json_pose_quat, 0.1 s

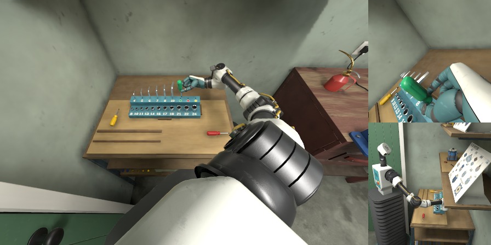R 487 -442 138, 21 92 -33, 97 -23 -1, 6, tips 16 32 124, 15 63 125, 7 44 66, -10 42 59, -21 41 53. Base. Head -43 55. Camera 44 -55 658, 42 -38 -82, -68 -74 0
{"arm": {"position": [0.487, -0.442, 0.138], "rotation": [0.361, -0.640, -0.506, -0.452], "gripper": 0.006, "thumb": [0.016, 0.032, 0.124], "index": [0.015, 0.063, 0.125], "middle": [0.007, 0.044, 0.066], "ring": [-0.010, 0.042, 0.059], "little": [-0.021, 0.041, 0.053]}, "base": [0.000, 0.000, 0.000], "head": [-0.745, 0.966]}

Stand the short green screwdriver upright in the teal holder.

{"arm": {"position": [0.486, -0.443, 0.133], "rotation": [0.364, -0.636, -0.505, -0.456], "gripper": 0.000, "thumb": [0.016, 0.037, 0.123], "index": [0.016, 0.058, 0.124], "middle": [0.007, 0.044, 0.065], "ring": [-0.010, 0.042, 0.058]}, "head": [-0.744, 0.964]}
